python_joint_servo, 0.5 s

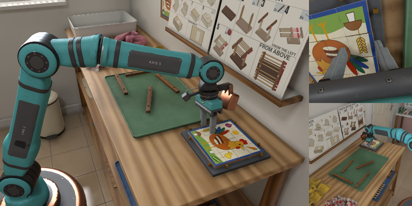R joints 33 17 85 -10 75 -15, 694 -459 42, -5 -17 -99, 28 95 -17, 52. Camera 69 -945 646, 51 67 -55, 80 -61 0
arm.servo_j([0.580, 0.302, 1.475, -0.170, 1.311, -0.257])
arm.gripper.move(0.052)

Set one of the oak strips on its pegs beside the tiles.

arm.servo_j([0.514, 0.204, 1.530, -0.022, 1.385, -0.569])
arm.gripper.move(0.026)
